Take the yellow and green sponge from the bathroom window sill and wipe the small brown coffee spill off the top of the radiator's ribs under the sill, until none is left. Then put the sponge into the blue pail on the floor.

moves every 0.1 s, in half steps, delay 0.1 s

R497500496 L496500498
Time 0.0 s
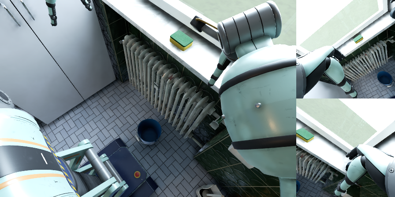C561 R554586323500600500576500565096t515488623i521606624m504606625r487607622e535554223 L443575368499600500424500435096t515512623i521394624m504394625r487393622e341548353

R486498488 L492508502501502494500t500497501i500503501m500504500r500504500
R468498471 L485522510506504485500t500496501i500505501m500505500r500505500
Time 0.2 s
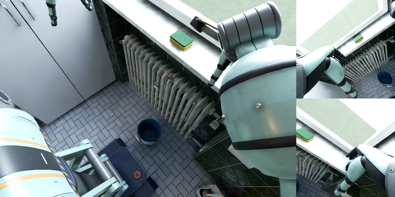C561 R554587323500600500576500565096t515488623i521606624m504606625r487607622e535554223 L443575368499600501424500435096t515512623i521394624m504394625r487393622e341548353

R457498465 L477538517509506475500t500495501m500505500r500505500
R462496470 L471550523510506469500t500496501i500505500m500505500r500505500
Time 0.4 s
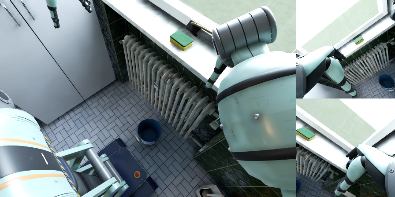C561 R550587320500600500576500565096t515488623i521606624m504606625r487607622e535553221 L442578370506600503423507436096t515509624i521399625m504398625r488397622e338553355

R474498481 L476552523510506469500i500501500m500501500r500504500
R489500492 L484544521509506475500t500488502i500506501m500503500
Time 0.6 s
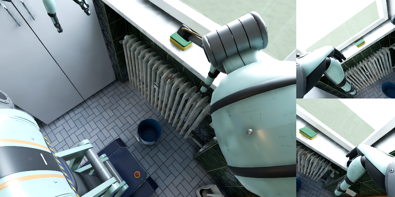C561 R547586317500600500576500565096t515488623i521606624m504606625r487607622e535553218 L439583373518598506423518439091t515507624i521401625m504400625r488400622e333567360

L490540518508506481500t500499500i500501500
L494538515507506483500t500497500i500503500e535636533
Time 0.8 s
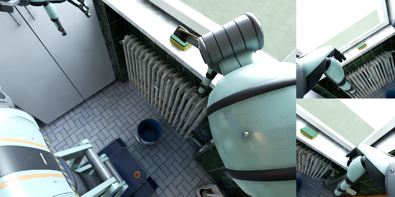C561 R546586317500600500576500565096t515488623i521606624m504606625r487607622e535553217 L439588376527596509424527441084t515501626i521403626m504401625r488402622e333585365

L501542519507506479500t500505499i500498500e548648521
L510550524508506477500t500498500i500502500m500502500e546646503
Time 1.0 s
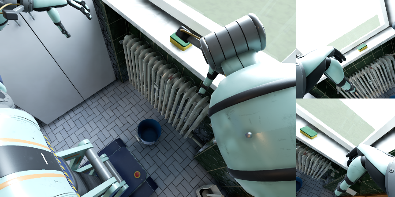C561 R547587317500600500576500565096t515488623i521606624m504606625r487607622e535553217 L439591378534594511425534444084t515502625i521404626m504402625r488402622e337602369

L518558530508506477500t500501499i500499500m500501500e539624483
L545556534509504480500m500499500
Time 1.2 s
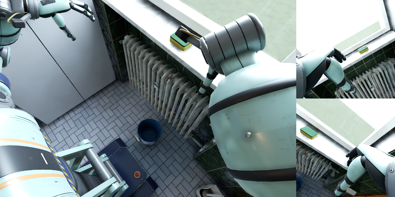C561 R546587317500600500576500565096t515488623i521606624m504606625r487607622e535553217 L441597381542590513427542446083t515502625i521404626m504403625r488402622e343619370

L572552535508504486500m500499500
L585538528503502495500e536486526
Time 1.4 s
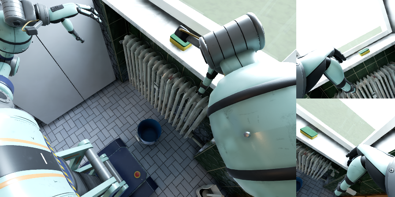C561 R546586317500600500576500565096t515488623i521606624m504606625r487607622e535553217 L447602385548586515429548448085t515503624i521403626m504403625r488402622e346630367

L582520522501498503500t500501500e560470544
R496498498 L582510517498496508500e594484549
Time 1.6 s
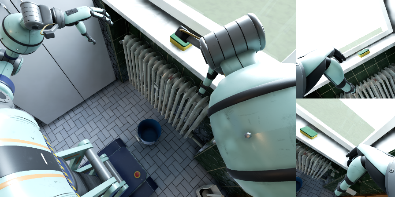C561 R546587317500600500576500565096t515488623i521606624m504606625r487607622e535553217 L457606388549586514429549449086t515503624i521403626m504403625r488402622e348630368

L582504513497496510500e619500544
L586498510496496511500
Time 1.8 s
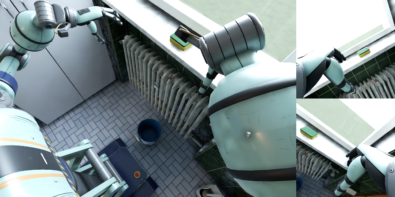C561 R546586317500600500576500565096t515488623i521606624m504606625r487607622e535553217 L465608390546588514428546448086t515504624i521403626m504403625r488402622e356627373

L596498511497496514500
L608496511496496516500
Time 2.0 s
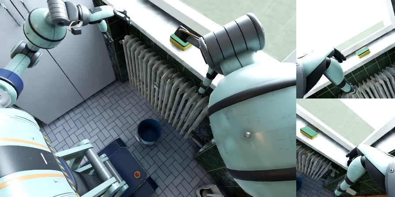C561 R546587317500600500576500565096t515488623i521606624m504606625r487607622e535553217 L474608391541590514427542446086t515504624i521403626m504403625r488402622e368627377

L615498510495496518500
L617498511495494518500
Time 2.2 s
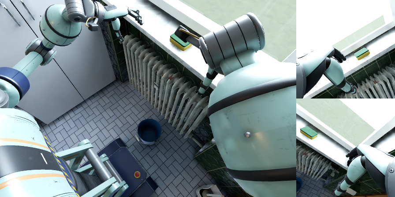C561 R546587317500600500576500565096t515488623i521606624m504606625r487607622e535553217 L486608393535593513425536444086t515504624i521403626m504403625r488402622e383626379

L618500514495494518500
L616500513495494518500
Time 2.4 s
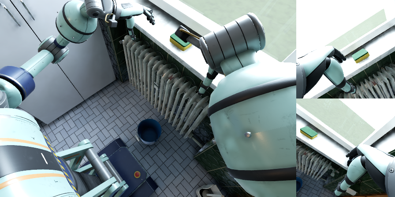C561 R546587317500600500576500565096t515488623i521606624m504606625r487607622e535553217 L498608395529595511424530442086t515504624i521403626m504403625r488402622e398623380

L613500514495494518500
L615500515495494518500
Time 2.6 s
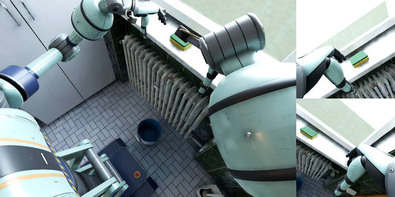C561 R546587317500600500576500565096t515488623i521606624m504606625r487607622e535553217 L510609396522597509424523440086t515504624i521403626m504403625r488402622e411619378

L608500515496494516500
L594500512497494514500
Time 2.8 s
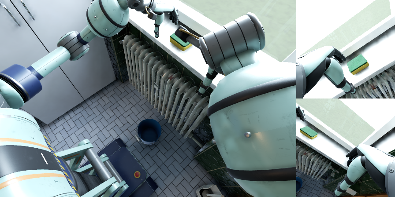C561 R546587317500600500576500565096t515488623i521606624m504606625r487607622e535553217 L522609398515599507423516438086t515504624i521403626m504403625r488402622e424613374

L570500509499496511500
L547500505499498506500
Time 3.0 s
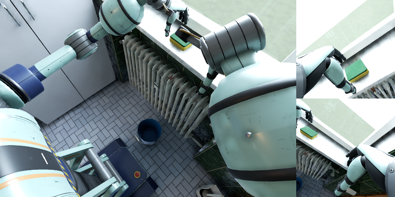C561 R546587317500600500576500565096t515488623i521606624m504606625r487607622e535553217 L532609399509599506424511436086t515504624i521403626m504403625r488402622e435606369

L523500503498498504500
L507498499
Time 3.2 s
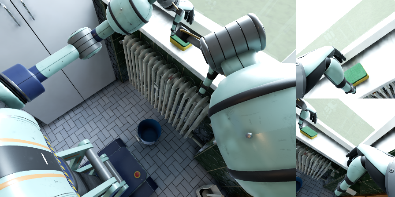C561 R546587317500600500576500565096t515488623i521606624m504606625r487607622e535553217 L537609400506600506424509436086t515504624i521403626m504403625r488402622e440602365

hold
hold
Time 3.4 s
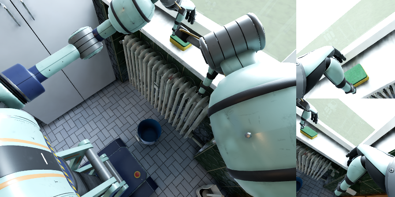C561 R546586317500600500576500565096t515488623i521606624m504606625r487607622e535553217 L537609400506600506424508436086t515504624i521403626m504403625r488402622e442600364

hold
hold
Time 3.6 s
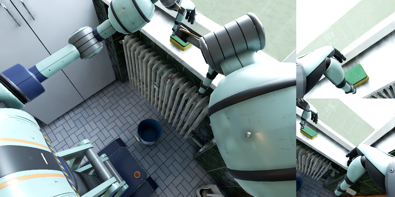C561 R546586317500600500576500565096t515488623i521606624m504606625r487607622e535553217 L537609400506600506424508436086t515504624i521403626m504403625r488402622e442600364

hold
R495496497 L494498494
